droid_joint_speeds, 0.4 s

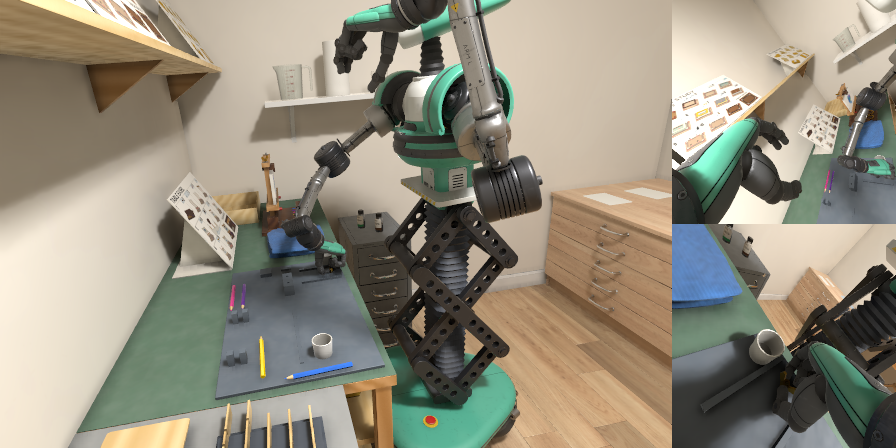R joints 60 7 -94 66 84 -102 -145, 336 -28 764, -2 -2 -100, -88 -47 3, 2, tips 18 34 106, 18 58 108, 7 44 70, -10 40 62, -21 40 56. L joints 30 59 41 120 117 -98 -8, 300 303 1326, 30 -40 -87, -51 71 -50, 57, tips 15 -11 124, 23 -83 126, 6 -82 126, -10 -40 66, -21 -39 59. Torso joints 318. Base. Camera 488 1039 1315, -16 -93 -34, -98 19 -8

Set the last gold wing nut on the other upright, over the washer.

[0.06, 0.08, 0.06, 0.19, 0.05, -0.09, 0.10, 1.00, 0.000, 0.000, 0.000, 0.000, 0.000, 0.000, 0.000, 0.000, -0.008, 0.000, 0.000, -0.006, -0.001, 0.001, -0.006, 0.00, 0.00, 0.00, 0.00, 0.00, 0.00, 0.00, 0.41, 0.000, 0.000, 0.000, 0.000, 0.000, 0.000, 0.000, 0.000, 0.000, 0.000, 0.000, 0.000, 0.000, 0.000, 0.000, 0.000, 0.000, 0.000, 0.000]
